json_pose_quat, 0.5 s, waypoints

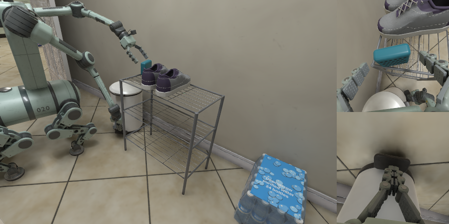R 493 -159 77, 25 28 -93, -64 77 5, 0. L 611 -296 620, 34 -62 -71, -88 -48 0, 116. Camera 4 -1240 916, 58 64 -50, 77 -64 6
{"right": {"position": [0.493, -0.159, 0.077], "rotation": [0.170, -0.330, 0.924, 0.090], "gripper": 0.000}, "left": {"position": [0.611, -0.296, 0.620], "rotation": [0.196, 0.796, -0.469, 0.329], "gripper": 0.116}}

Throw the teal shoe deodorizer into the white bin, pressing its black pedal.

{"right": {"position": [0.493, -0.159, 0.076]}, "left": {"position": [0.626, -0.321, 0.592], "rotation": [0.196, 0.796, -0.470, 0.328], "gripper": 0.087}}
